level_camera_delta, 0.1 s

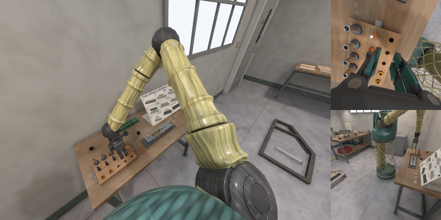R -278 674 367, 1 100 0, 68 -1 -74, 35. Base. Camera 1608, 0 64 77, 100 0 0

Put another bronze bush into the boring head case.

R465512461500500501500 B500500500
